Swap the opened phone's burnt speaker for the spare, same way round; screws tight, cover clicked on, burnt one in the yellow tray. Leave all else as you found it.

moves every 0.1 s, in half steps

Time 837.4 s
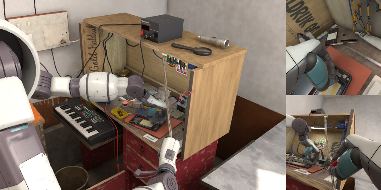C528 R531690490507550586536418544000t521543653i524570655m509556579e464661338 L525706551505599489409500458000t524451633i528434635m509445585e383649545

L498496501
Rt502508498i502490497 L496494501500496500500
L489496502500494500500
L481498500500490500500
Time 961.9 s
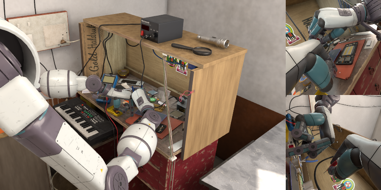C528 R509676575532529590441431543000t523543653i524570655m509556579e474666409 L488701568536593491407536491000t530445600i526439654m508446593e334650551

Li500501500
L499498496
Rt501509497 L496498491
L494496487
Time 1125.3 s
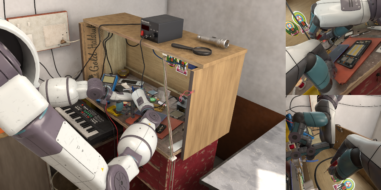C528 R509676575532529590441431543000t521543653i524570655m509556579e475665409 L490703567533594502414531459000t529445600i526440654m508445593e336660539

hold
hold
hold
hold
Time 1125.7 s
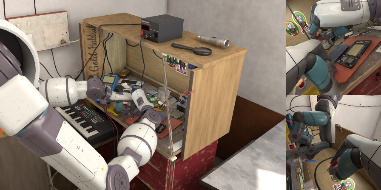C528 R509676575532529590441431543000t521543653i524570655m509556579e475665409 L489703567533594502414531459000t529445600i526440654m508445593e336660539

hold
hold
L497500499
hold
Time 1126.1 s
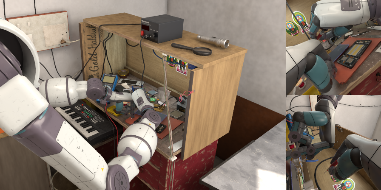C528 R509676575532529590441431543000t521543653i524570655m509556579e475665409 L489703567533594502414531459000t529445600i526440654m508445593e336660539

L499500498
hold
hold
hold
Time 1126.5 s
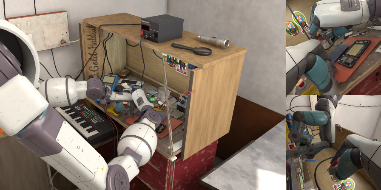C528 R509676575532529590441431543000t521543653i524570655m509556579e475665409 L489703567533594502414531459000t529445600i526440654m508445593e336660539

hold
hold
hold
L497500499
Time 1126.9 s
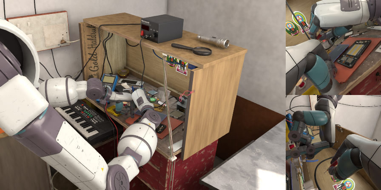C528 R509676575532529590441431543000t521543653i524570655m509556579e475665409 L489703567533594502414531459000t529445600i526440654m508445593e336660539

hold
hold
hold
hold
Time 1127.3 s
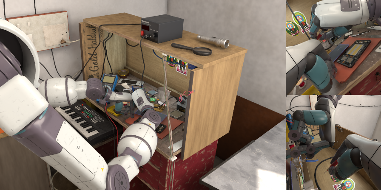C528 R509676575532529590441432543000t521543653i524570655m509556579e475665409 L489703567533594502414531459000t529445600i526440654m508445593e335660539

L499500498
hold
hold
hold
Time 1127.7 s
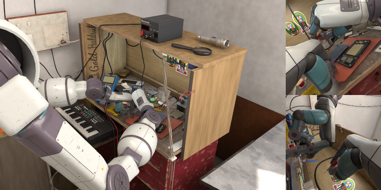C528 R509676575532529590441431543000t521543653i524570655m509556579e475665409 L489703567533594502414531459000t529445600i526440654m508445593e335660538

hold
hold
hold
hold
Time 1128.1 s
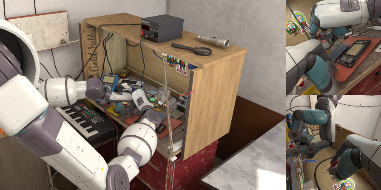C528 R509676575532529590441431543000t521543653i524570655m509556579e475665409 L489703567533594502414531459000t529445600i526440654m508445593e335660538

L500496500
L501494502
L505490504
L508488505
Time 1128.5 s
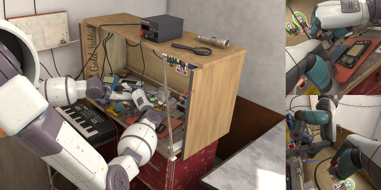C528 R509676575532529590441431543000t521543653i524570655m509556579e475665409 L489702567533594502414531459000t529445600i526440654m508445593e335660539

hold
hold
hold
L490482495501504504500
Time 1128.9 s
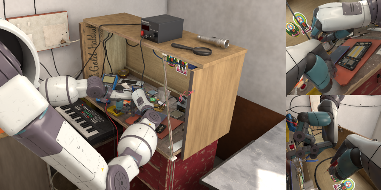C528 R509676575532529590441431543000t521543653i524570655m509556579e475665409 L490701567533594502414531459000t529445600i526440654m508445593e336660539

L479466490498508508500
L465462482496514512500
L454474473492518517500
L447480470491520520500
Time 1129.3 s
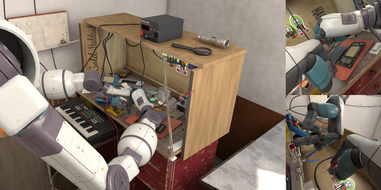C528 R509676575532529590441431543000t521543653i524570655m509556579e475665409 L483695563525597498409523466000t529445600i526440654m508445593e331653547

L451482472493518519500
Rt502509498 L469488482494512513500
L487496492
hold
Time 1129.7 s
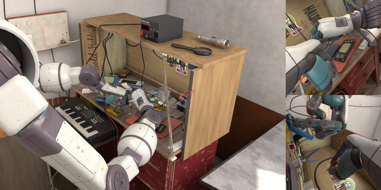C528 R509676575532529590441431543000t521543653i524570655m509556579e475665409 L476692559516598493405514473000t529445600i526440654m508445593e328647552

hold
hold
hold
Lt500499502i499496501
Lt499501519i497479504
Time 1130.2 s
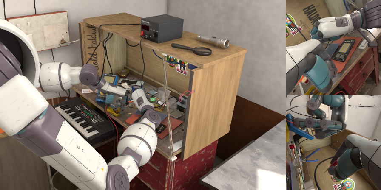C528 R509676575532529590441431543000t522543653i524570655m509556579e475665409 L476692559516598492405513473000t529445600i526440654m508445593e328647553

Lt496521546i496457505
Lt492556550i496445500
Lt494562530i498450495
Lt497545506i500469494
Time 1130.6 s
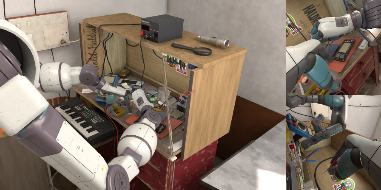C528 R509676575532529590441431543000t522543653i524570655m509556579e475665409 L476692559516598492405513473057t522493655i521386657m508445593e328647553

Lt499520497
hold
hold
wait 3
Lt500493502i499503501
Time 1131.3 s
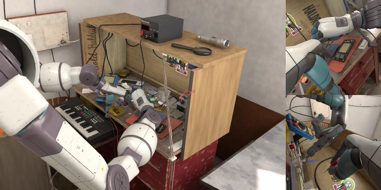C528 R509676575532529590441431543000t522543653i524570655m509556579e475665409 L476692559516598492405513473084t521513652i522373654m508445593e328647553

Lt500489501i499506501
Lt501487501i500509501
Lt500489500i500509500
Lt500490500i500505499
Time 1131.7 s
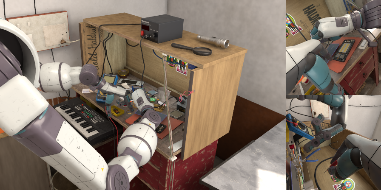C528 R509676575532529590441431543000t522543653i524570655m509556579e475665409 L476692559516598492405513473065t522500653i521385657m508445593e328647553

Lt500490500i500503498
Lt500490498i500504499
Lt501490491i500507500
Lt502490485i500509496
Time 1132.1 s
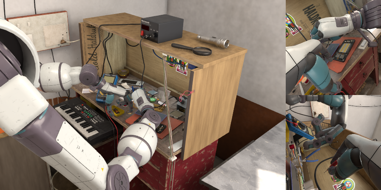C528 R509676575532529590441431543000t522543653i524570655m509556579e475665409 L476692559516598492405513473046t522485651i521392655m508445593e328647553

Lt502491483i501510490
Lt501494488i502509485
Lt501493495i503508485
Lt500492498i502508490
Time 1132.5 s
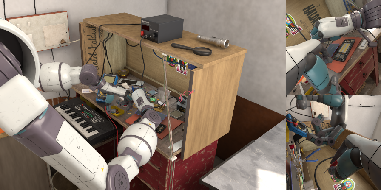C528 R509676575532529590441431543000t522543653i524570655m509556579e475665409 L476692559516598492405513473029t524475634i524406639m508445593e328647553

Lt500490500i502509496
Lt500494499i501510499
Lt500497500i501511500
Lt500497500i501511500
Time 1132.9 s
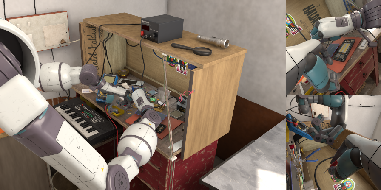C528 R509676575532529590441431543000t522543653i524570655m509556579e475665409 L476692559516598492405513473015t524466633i526417635m508445593e328647553

Lt500494500i501510500
Lt500493500i501505500
Lt500492500i500503500
Lt500503499i500502499
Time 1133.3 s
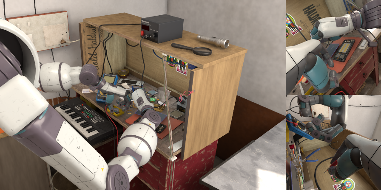C528 R509676575532529590441431543000t522543653i524570655m509556579e475665409 L476692559516598492405513473002t524459634i527427635m508445593e328647553

Lt500503500i500501500
Lt500500499
Lt500496500
Lt500494500
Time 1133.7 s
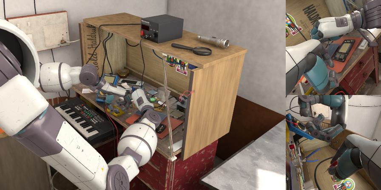C528 R509676575532529590441431543000t522543653i524570655m509556579e475665409 L476692559516598492405513473002t524459633i527428635m508445593e328647553

Lt501496499i501505498m500500498
Lt500501500i500501500m500501500
Lt500501500m500500501
Lt499499501
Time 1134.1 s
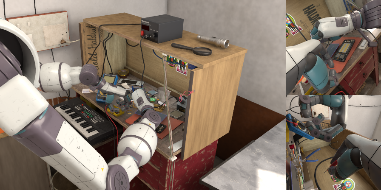C528 R509676575532529590441431543000t522543653i524570655m509556579e475665409 L476692559516598492405513473000t524457633i527429635m508446593e328647553

Li500499500
Li500499500
hold
hold
L516508514498498504500
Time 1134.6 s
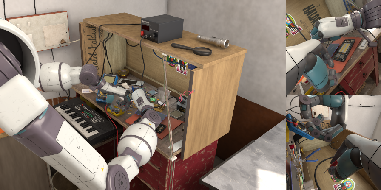C528 R509676575532529590441432543000t522543653i524570655m509556579e475665409 L476692559516598492405513473000t524455633i527428635m508445593e328647553

L534518526497496509500
L545522533496496512500
L544522531497496514500
L537524528497496514500
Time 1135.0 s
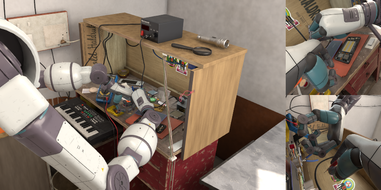C528 R509676575532529590441431543000t522543653i524570655m509556579e475665409 L484697566507599490405504470000t524455633i527428635m508445593e340648554

L530528524498494511500
L519538514499496506500
L507544507
L501532502500500500500
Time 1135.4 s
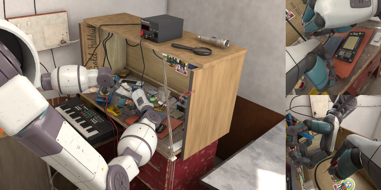C528 R509676575532529590441432543000t522543653i524570655m509556579e475665409 L487705568503599488405499468000t524455633i527428635m508445593e347649553

hold
hold
hold
L504504488
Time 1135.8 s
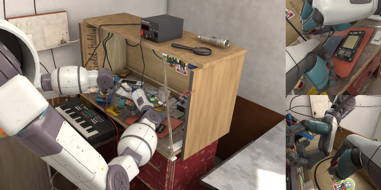C528 R509676575532529590441432543000t522543653i524570655m509556579e475665409 L487705568504599488405500468000t524455633i527428635m508445593e347650552

L509506480
L507506481e504502499
hold
hold
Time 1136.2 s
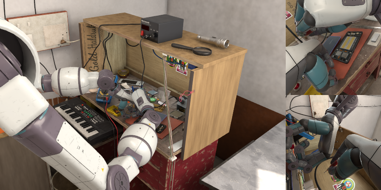C528 R509676575532529590441431543000t522543653i524570655m509556579e475666409 L488706565504599488405500468000t524455633i527428635m508445593e348650552

hold
L500502500
L500504500
hold
hold
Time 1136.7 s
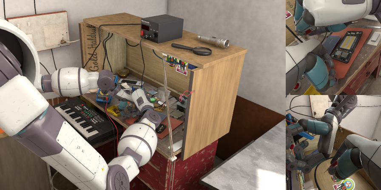C528 R509676575532529590441431543000t522543653i524570655m509556579e475666409 L488707566504599488405500468000t524455633i527428635m508445593e348650552

L500502500
L500504500
hold
L500502500
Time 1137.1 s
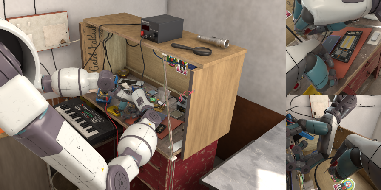C528 R509676575532529590441431543000t522543653i524570655m509556579e475666409 L488707566504599488405500468000t524455633i527428635m508445593e348650552

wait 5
L502500499
hold
L502500499
hold
hold
hold
L498498501
